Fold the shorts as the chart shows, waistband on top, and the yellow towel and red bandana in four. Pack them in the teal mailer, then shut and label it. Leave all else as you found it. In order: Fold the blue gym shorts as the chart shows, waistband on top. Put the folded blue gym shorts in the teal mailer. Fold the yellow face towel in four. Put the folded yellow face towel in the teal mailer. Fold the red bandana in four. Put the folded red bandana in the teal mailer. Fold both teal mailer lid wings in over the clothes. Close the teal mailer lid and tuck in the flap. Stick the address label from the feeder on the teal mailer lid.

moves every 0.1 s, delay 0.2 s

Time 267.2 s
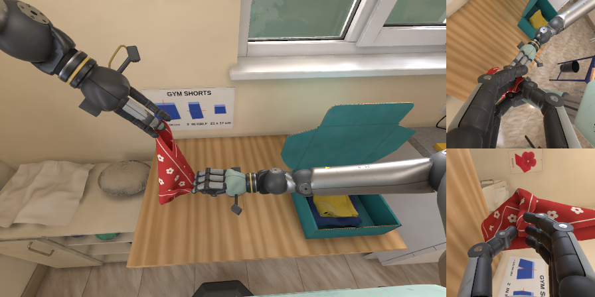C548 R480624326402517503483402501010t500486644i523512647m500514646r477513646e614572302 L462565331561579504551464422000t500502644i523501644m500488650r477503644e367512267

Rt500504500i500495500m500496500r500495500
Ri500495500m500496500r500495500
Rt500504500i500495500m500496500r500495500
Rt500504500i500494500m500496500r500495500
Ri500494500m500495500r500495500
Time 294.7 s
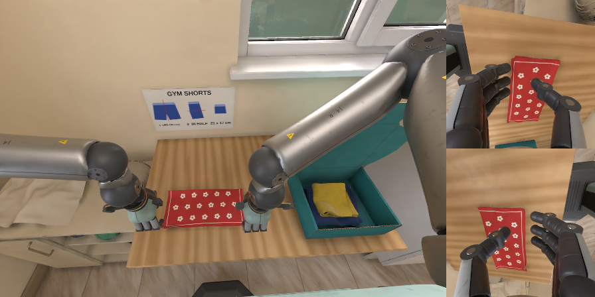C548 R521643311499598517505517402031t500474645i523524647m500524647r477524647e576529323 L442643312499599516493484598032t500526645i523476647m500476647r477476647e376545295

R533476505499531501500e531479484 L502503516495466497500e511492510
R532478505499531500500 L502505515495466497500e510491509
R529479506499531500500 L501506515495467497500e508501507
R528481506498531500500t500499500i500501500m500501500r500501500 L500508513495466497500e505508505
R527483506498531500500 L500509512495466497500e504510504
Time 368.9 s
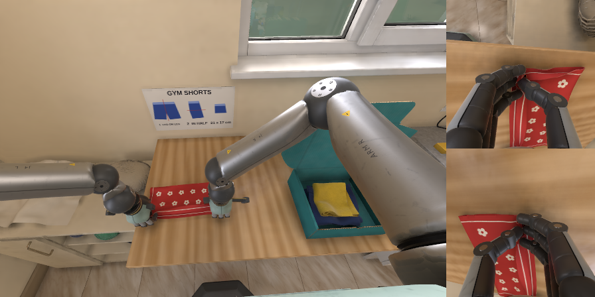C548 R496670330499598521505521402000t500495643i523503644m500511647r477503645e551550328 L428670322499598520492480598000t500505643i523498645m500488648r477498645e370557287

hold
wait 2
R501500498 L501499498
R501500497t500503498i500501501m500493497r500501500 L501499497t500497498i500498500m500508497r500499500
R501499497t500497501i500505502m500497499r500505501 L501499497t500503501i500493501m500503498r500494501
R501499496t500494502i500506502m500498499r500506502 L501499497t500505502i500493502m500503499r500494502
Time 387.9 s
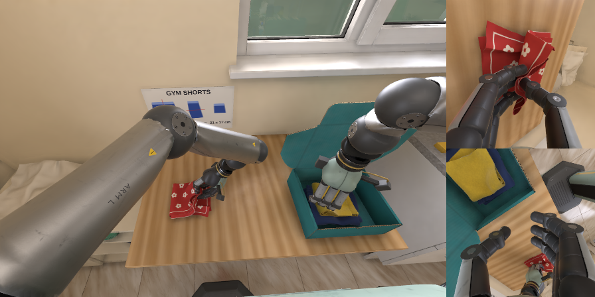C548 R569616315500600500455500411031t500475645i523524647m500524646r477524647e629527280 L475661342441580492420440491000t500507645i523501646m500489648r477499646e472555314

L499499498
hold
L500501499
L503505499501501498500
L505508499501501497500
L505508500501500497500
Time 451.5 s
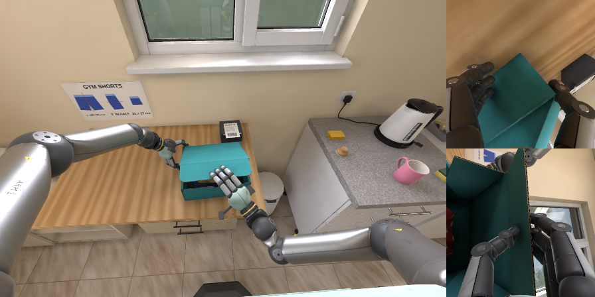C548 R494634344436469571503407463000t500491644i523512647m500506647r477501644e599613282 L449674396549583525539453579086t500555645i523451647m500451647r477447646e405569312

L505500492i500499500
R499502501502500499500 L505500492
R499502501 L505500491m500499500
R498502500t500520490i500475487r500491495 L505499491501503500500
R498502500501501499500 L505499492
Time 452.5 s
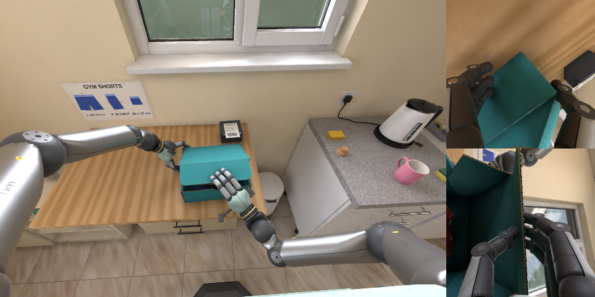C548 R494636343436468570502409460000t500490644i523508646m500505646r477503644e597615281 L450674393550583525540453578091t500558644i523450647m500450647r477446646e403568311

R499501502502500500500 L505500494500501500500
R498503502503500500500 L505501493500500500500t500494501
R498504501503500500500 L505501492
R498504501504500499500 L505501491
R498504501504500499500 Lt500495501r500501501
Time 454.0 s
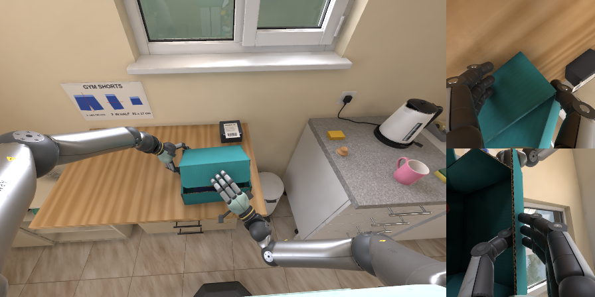C548 R494641344437458565503415448000t500489645i523505645m500507647r477508646e590621277 L450674391550583525540453578089t500557645i523451647m500451647r477446647e400567310

R498504503495499500500t500499499i500502500m500500499r500497498 L505501492t500495501i500499500
R498504503494500499500t500495499i500505500m500503499r500499498 L506501492m500499500
R498504503494500499500t500498499i500502501m500502499r500496498 L506501492t500495501r500501500
R498504503494499499500t500496500i500504501m500505499r500497498 L506501492t500496501
R498503503494499500500i500504501m500506499r500496498 L505501493500503501500i500499500
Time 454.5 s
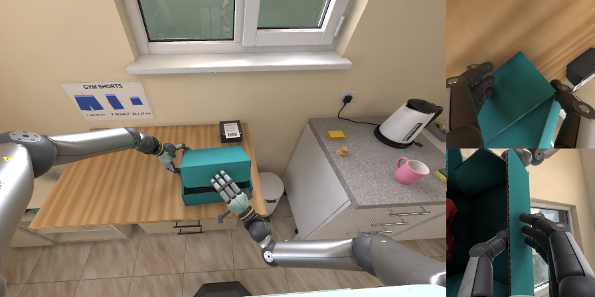C548 R494644345437462568502412453006t500486644i523508645m500510647r477514646e590621277 L451674389550583525540453579089t500557645i523450647m500451647r477446647e399567310

R498503503494499500500t500494500i500508500m500509499r500498498 L505501493
R499503503t500491500i500510500m500511499r500500498 Lt500495501
R499502503497500499500t500491500i500510500m500508500r500500498 Lt500494501
Rt500495500m500504501 L504502494t500493501i500501500
Lr500502501
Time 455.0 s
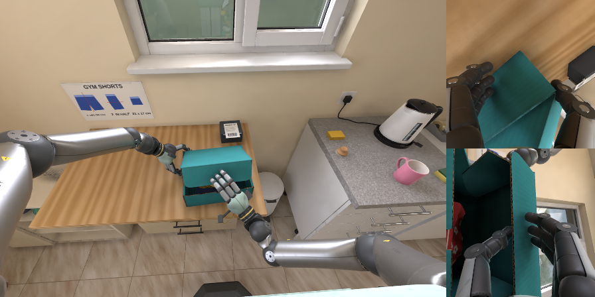C548 R494645346437467570502409459024t500479645i523517646m500521645r477525647e592620277 L451674388550583524541453578091t500558645i523450647m500450647r477446646e399566310

Rr500493499 Lm500501500
R499499500498500500500t500497500i500504500m500502500r500495499 Lr500501500
R500498499494502499500m500503500 Lt500493501r500501500
R501497498489504497500t500497500m500503500
R501497496486505496500t500496500i500503500m500504500r500496499
R501498495484506496500m500502500r500495500e512492501
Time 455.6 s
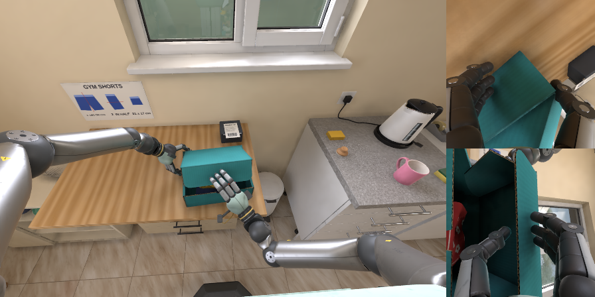C548 R494645346438471573501407463032t500474645i523524646m500525646r477528646e593619277 L451674388550583524541453578089t500558645i523450647m500451647r477447647e398566310

R500499494483506496500t500496500i500504500m500504500r500497500 Lt500495501
R500499494483506496500t500497500 Lm500499500
R500498493483507496500m500502500 Lt500496501i500499500r500499500
R500496492483507496500 Lt500497501
R500495492484506495500
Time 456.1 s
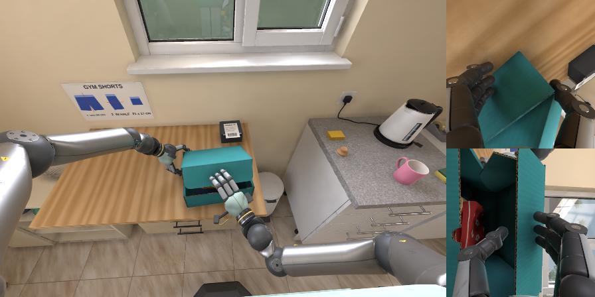C548 R494644343446497584491401491042t500470645i523529646m500529647r477532646e600616276 L451674388550583524541453578088t500557645i523450647m500451647r477447647e398566310

R500494492484506495500r500498500 Lt500497500m500499500
R500494491484507496500t500504500i500499500m500498500r500498500e492504503 Lt500495500i500498500m500498500r500501500
R500493491484507497500t500506499i500497500m500497500r500498500
R499493492485506497500 Lt500494501
R500492492486505496500t500505499i500497500m500497500r500496500
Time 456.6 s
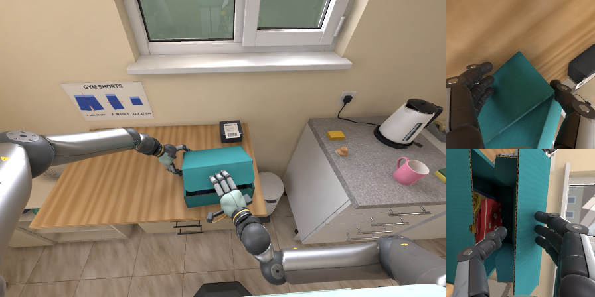C548 R495642339458526587484403521043t500469645i523530646m500530647r477531647e599618275 L452674388550583524541452578090t500557645i523449647m500450647r477447647e398566310

R499492493488505497500i500497500m500496500e479513496
R499493495490505498500t500503500r500496500e476516489 Lt500495501
R500494495494503498500t500503500i500497500m500497500e482514488
R501496496t500503500m500497500r500497500e491508490 Lt500495501
R501498498t500504499i500497499m500497499r500496499e497504495 Lt500496500
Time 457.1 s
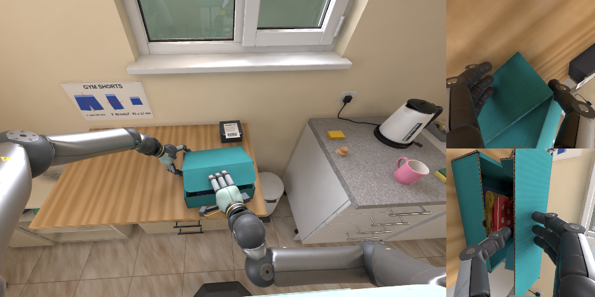C548 R494639336468548582483412545032t500475644i523525646m500526647r477528647e588624272 L452674388550583524542453578088t500554645i523448647m500449647r477447647e398566310

Rt500503500i500497500
Rm500497500
Rt500502500i500498500r500498500 Lt500499500
Rt500502500m500497500r500497500
Ri500499500
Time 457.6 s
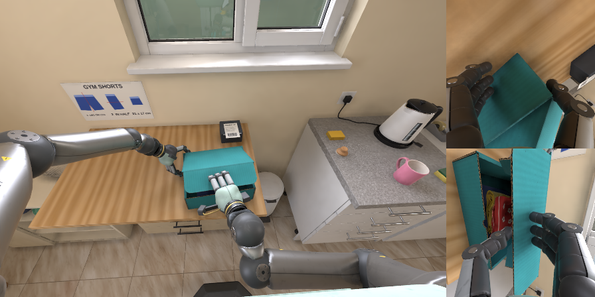C548 R494638335469550581482413547025t500480644i523522646m500523646r477524646e586626269 L452674387550583524542453578085t500551645i523448647m500448647r477447647e399566310

R499498498t500502500i500498500m500497499r500497500 Lt500500499
R497495497t500496501i500500501m500499500e492505495 Lt500501500
R495494494499500500500r500498501e486508489
R494495491499501500500t500496501e482510487
R492497490499501500500e479511483
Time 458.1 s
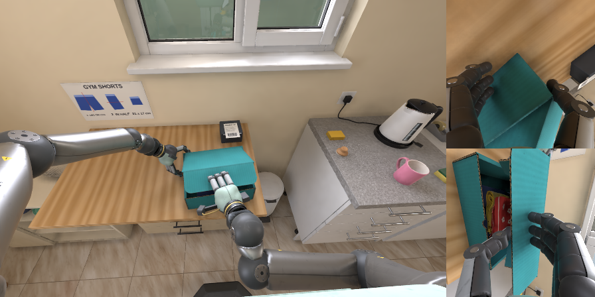C548 R494637335469550581482413547021t500481644i523520646m500520646r477522646e584627268 L452674387550584523542453578086t500552645i523448647m500448647r477447647e399566310

R490499489e476512478 Lt500501500
R490501491e477509478
R492502494499501499500e482507484
R495505497e489503490
R497508500r500500499e498502493
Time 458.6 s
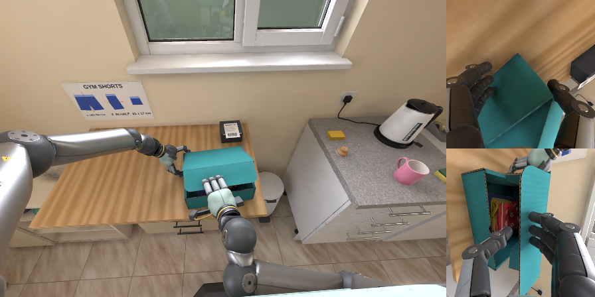C548 R489636330470552580482414548025t500478645i523521647m500521646r477521647e573633257 L452674387550583523542453578088t500554645i523448647m500448647r477448647e399566310

R500509503499501500500e502501494
R501510504e503500495
R500510505e504500496
R501511505499500500500r500499500e503501496
R501510505r500499500e503500498
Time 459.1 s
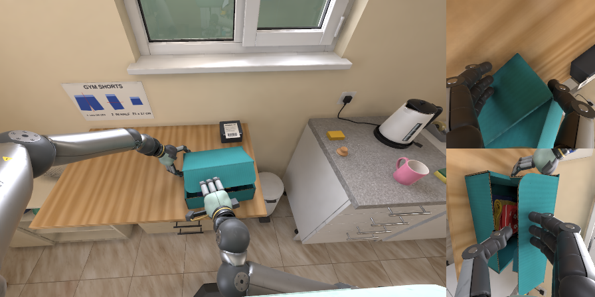C548 R487641331472553580482415550025t500478645i523521647m500521646r477522646e570635252 L452675387550583523542453578088t500554645i523448647m500448647r477448647e399567310

R500510506499500500500e504499503
R500509507r500499501e503498506 Lt500499501
R500508508499500500500e503498507
R500508507499500500500r500501502e502498507
R500508506499500500500r500503502e502498506 Lt500498500
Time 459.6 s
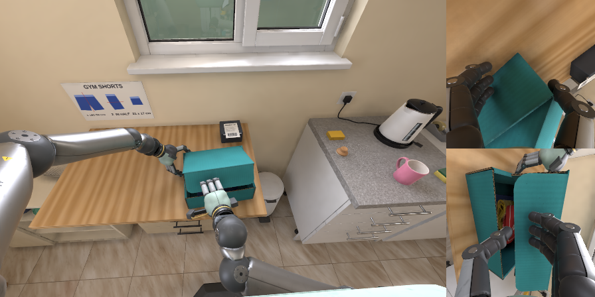C548 R487646335473554579482416551025t500478645i523521647m500521646r477519645e571635251 L452674388550583524542453578088t500554645i523448647m500448647r477448647e399566310

R499508506499500500500r500504502
R499507506r500505502
R500507505r500506502
R500507504
R500507504r500507502
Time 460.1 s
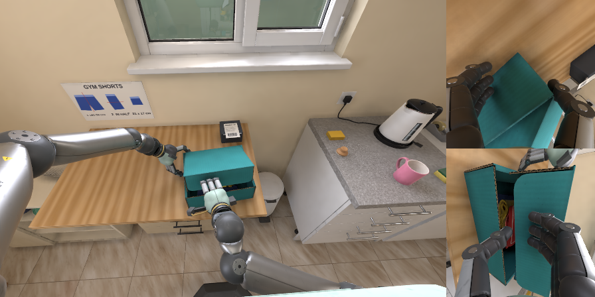C548 R486651338474556579482417553025t500478645i523521647m500521646r477518646e572634253 L452674388550583524542453578088t500554645i523448647m500448647r477448647e399567310

R500506503
R500504502r500506502
Rr500506502
Rr500505502
hold
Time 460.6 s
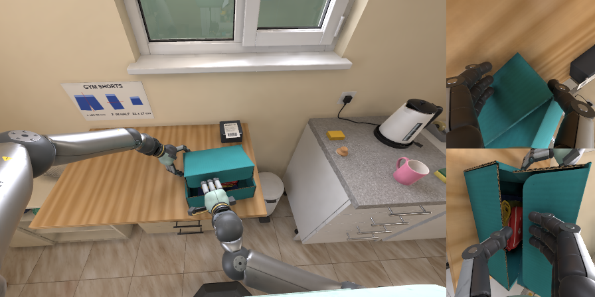C548 R486655340474556579482417553025t500478645i523521647m500521646r477521646e573634253 L452674388550583524542453578088t500554645i523448647m500448647r477448647e399567310

Lt500498500
R500501499
R500503498 Lt500498500
R500505497r500503501 Lt500498500
R501507496r500502501 Lt500499500
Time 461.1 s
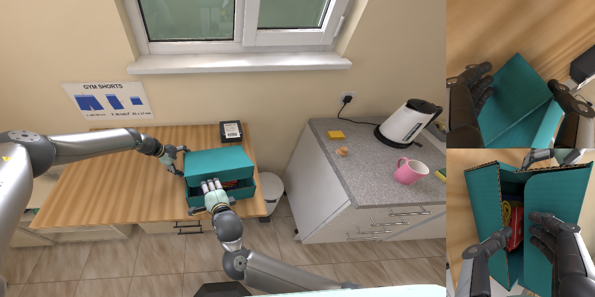C548 R486655339474556579482417553025t500478645i523521647m500521646r477522647e573634253 L452674388550583524542453578087t500554645i523448647m500448647r477448647e399567310

R501509495 Lt500499500
R501509496 Lt500499500
R501509497r500501500
R501509497
R501509497r500500499
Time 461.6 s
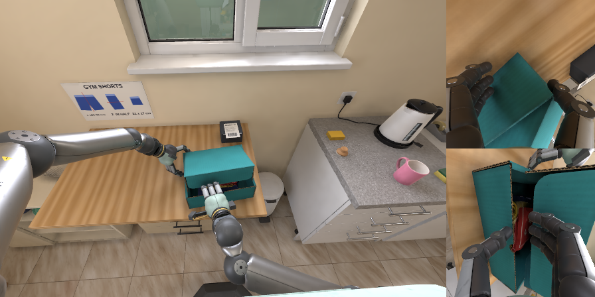C548 R486660337473556579482417553025t500478645i523521647m500521646r477523648e574634251 L452674387550583524542453578087t500554645i523448647m500448647r477448647e399566310

R501508497
R501506498r500499500
R501506498 L501499499
R501504498r500498500
hold
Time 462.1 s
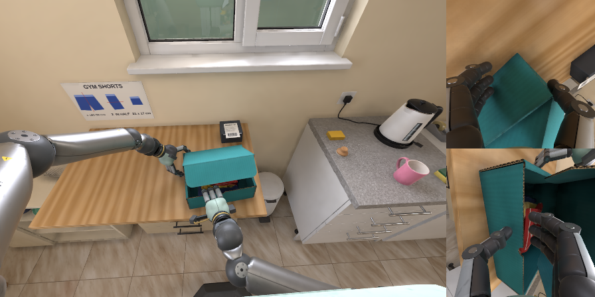C548 R486665336473556579482417553025t500478645i523521647m500521646r477523647e575634249 L452674387550583523542453578087t500553645i523448647m500448647r477448647e399566310

hold
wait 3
R502499499 Lt500500499
hold
hold
hold
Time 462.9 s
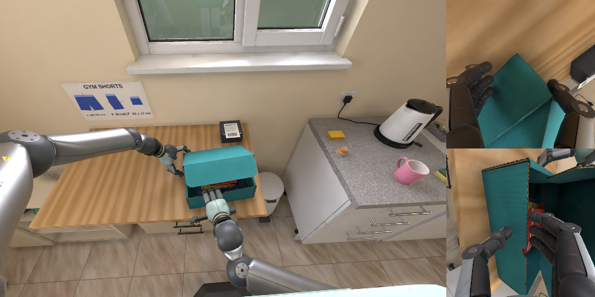C548 R487666336473556579482417553025t500478645i523521647m500521646r477521647e576634249 L452674387550583524542453578087t500553645i523448647m500448647r477448647e399567310

R500493497e500499504 Lt500501501
R501488495
R502487495
R501488495
hold
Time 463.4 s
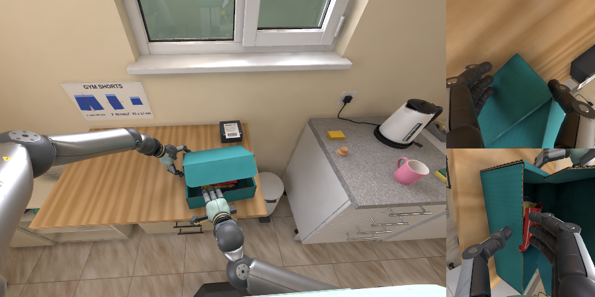C548 R487663335473556578482417553025t500478645i523521647m500521646r477521647e576634250 L452675387550583523542453578088t500554645i523448647m500448647r477448647e399567310

R500497499 Lt500499500
hold
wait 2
L501499501 B498500500
L500499503t500499500 B496500500
L500498505 B493500500
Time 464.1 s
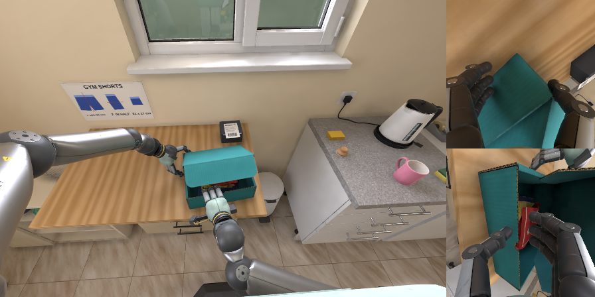C548 R487660335473556579482417553025t500478645i523521647m500521646r477521647e576634249 L452675387550583523542453578088t500554645i523448647m500448647r477448647e399567310

L500498508 B490500500
L501498510 B488500500
L500498511 B486500500
L500499511 B486500499
L500500512t500501500 B486500499
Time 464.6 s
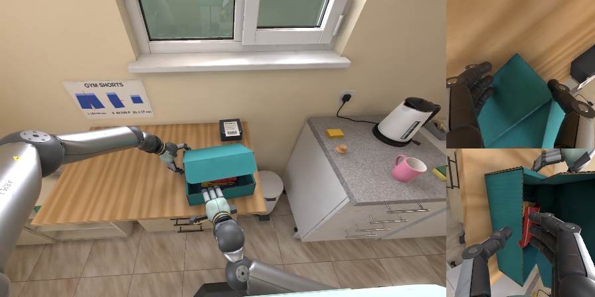C548 R487660334473556579482417553025t500478645i523521647m500521646r477521647e576634249 L452675392550583523542453578087t500553645i523448647m500448647r477448647e403568311

L500499512 B487500500
L500499510 B488500500
L500499508 B489500500
L500499506t500499500 B491500500
L500499504t500499500 B494500500
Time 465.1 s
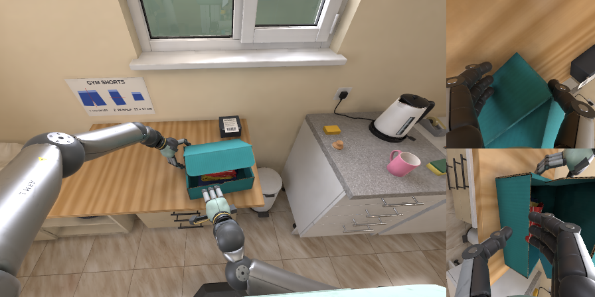C548 R487660335473556579482417553025t500478645i523521647m500521646r477521647e576634249 L451675399550583523542453578088t500554645i523448647m500448647r477448647e411572314

hold
hold
hold
hold
hold
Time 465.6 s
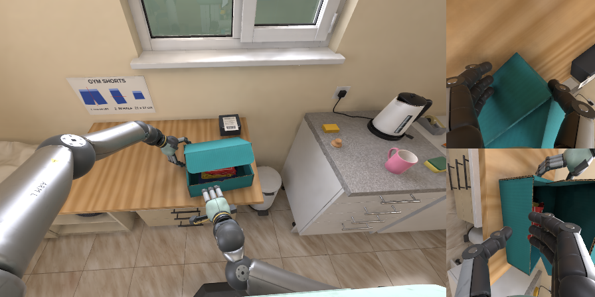C548 R487660335473556579482417553025t500478645i523521647m500521646r477521647e575634250 L451675401550583523542453578088t500554645i523448647m500448647r477448647e415574315

hold
hold
hold
R502488500501497500500t500499500i500501500m500501500r500501500
R504477501502495501500t500498500i500502500m500502500r500502500
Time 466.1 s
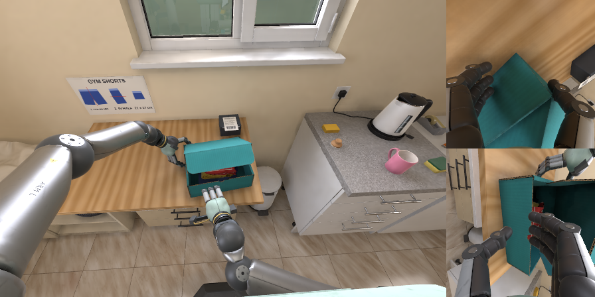C548 R487660335473556579482417553025t500478645i523521647m500521646r477521647e576634249 L451675401550583524542453578088t500554645i523448647m500448647r477448647e414573314

R504473502502494501500t500497500i500503500m500503500r500503500
R504473503502494501500t500498500i500501500m500502500r500501500
R503474504502494501500t500496500i500503500m500503500r500503500
R502474505502493501500t500498500i500502500m500502500r500502500
R502474505503493501500t500497500i500504500m500503500r500504500e520490515
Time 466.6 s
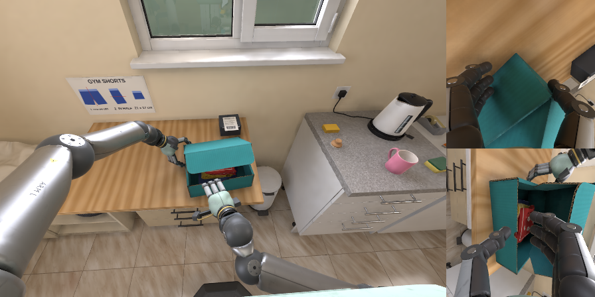C548 R488650336466553577479415549030t500475645i523523647m500523646r477523647e582632252 L451675401550583524542453578088t500554645i523448647m500448647r477448647e414573314

R501474505502494501500i500502499r500501499e518490517
R500472507499496500500t500496500i500504499m500504500r500504499
R499470508496497498500t500498500i500501500m500502500r500501500
R497469509494498497500t500496500i500504500m500504500r500505500e481506505
R497469511494498496500t500498500i500502500m500502500r500502500e451520482
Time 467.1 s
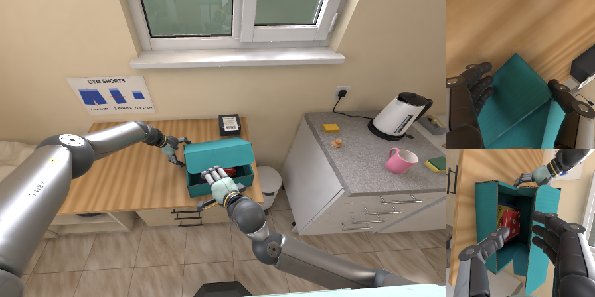C548 R488635340457551574474414545037t500472645i523527646m500527647r477526646e589627260 L451675401550583524542453578088t500554645i523448647m500448647r477448647e414573314

R498477512494499496500t500495500i500505500m500505500r500505500e425526466
R499486512494499496500t500498500i500502500m500501500r500501500e414520469
R497494512493500496500t500495500i500504500m500504500r500504500
R497498515493501495500t500498500i500501500m500501500r500502500
R497498518493502495500t500495500i500504500m500505500r500505500
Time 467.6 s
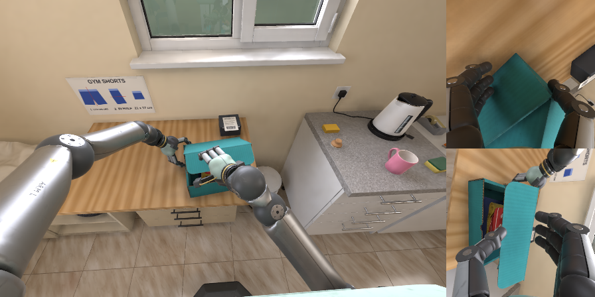C548 R487622347459562567468422553046t500468645i523531646m500531647r477531646e562636252 L451675401550583524542453578088t500554645i523448647m500448647r477448647e414573314

R497499517493502496500
R497498509495501498500i500503500m500503500
R499498501e501498510
hold
hold
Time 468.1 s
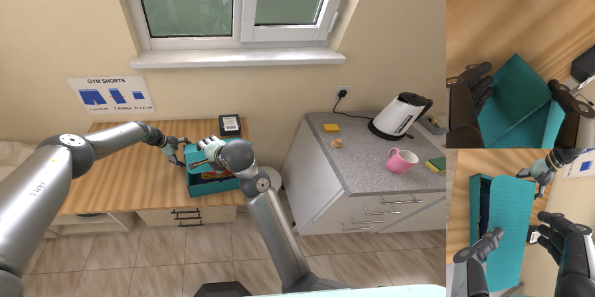C548 R486622354465573559464432563054t500463645i523535646m500535647r477535646e545634259 L451675401550583523542453578088t500554645i523448647m500448647r477448647e414573314

R500499503499501499500t500499500i500502500m500501500r500501500e503497511
R497500512496502497500
R495501516494502496500
R496504511494502497500m500501500
R499507505496502498500
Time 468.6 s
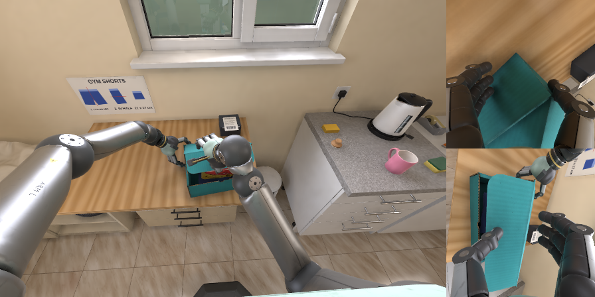C548 R485622357468575557463434566056t500462645i523536646m500536647r477536646e547632266 L451675401550583524542453578088t500554645i523448647m500448647r477448647e414573314

R500507502498501499500
R501507501499500499500t500499500
R501507501
R500508502499500500500
R500509502499500500500
